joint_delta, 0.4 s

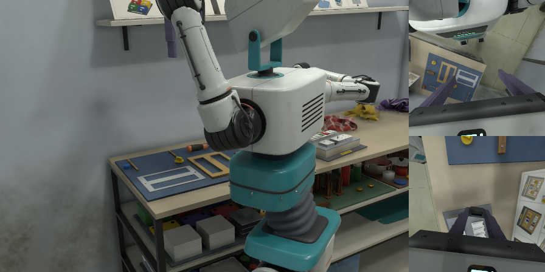R joints 106 122 -96 106 -96 99 -65, 189 -615 112, 1 0 -100, 76 -65 1, 46. L joints 162 9 -113 70 -21 109 -121, 303 36 518, 0 0 -100, 0 100 0, 128. Torso joints 392. Base. Camera -382 995 634, 53 -79 -31, -84 -54 -4

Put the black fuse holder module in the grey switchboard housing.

R460595549395487494146490 L500501500504499497501500 T501 B500500500
